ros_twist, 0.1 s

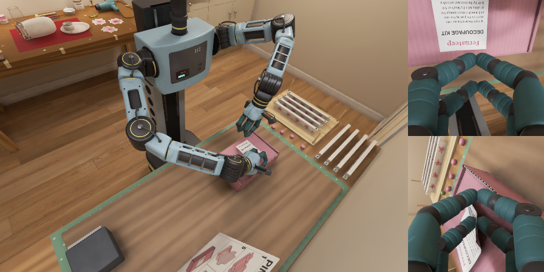R 584 3 117, 5 85 -52, 40 -50 -77, 0, tips 19 -5 131, 19 8 131, -19 7 130, -19 -6 131. L 462 25 161, 0 -29 -96, -3 -96 29, 0, tips 19 7 130, 19 -7 130, -19 -4 130, -19 9 130. Base. Camera 741 -486 782, -45 45 -77, 65 76 6

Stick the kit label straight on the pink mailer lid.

right_twist: {linear: {x: 0.000, y: 0.000, z: 0.000}, angular: {x: 0.00, y: 0.00, z: 0.00}}
right_gripper: {position: 0.000}
right_thumb: {thumb_x: 0.000, thumb_y: 0.000, thumb_z: 0.000}
right_index: {index_x: 0.000, index_y: 0.000, index_z: 0.000}
right_middle: {middle_x: 0.000, middle_y: 0.000, middle_z: 0.000}
right_ring: {ring_x: 0.000, ring_y: 0.000, ring_z: 0.000}
left_twist: {linear: {x: 0.036, y: -0.002, z: -0.052}, angular: {x: 0.00, y: 0.00, z: 0.00}}
left_gripper: {position: 0.000}
left_thumb: {thumb_x: 0.000, thumb_y: 0.000, thumb_z: 0.000}
left_index: {index_x: 0.000, index_y: 0.000, index_z: 0.000}
left_middle: {middle_x: 0.000, middle_y: 0.000, middle_z: 0.000}
left_ring: {ring_x: 0.000, ring_y: 0.000, ring_z: 0.000}
cmd_vel: {linear: {x: 0.000, y: 0.000}, angular: {z: 0.00}}
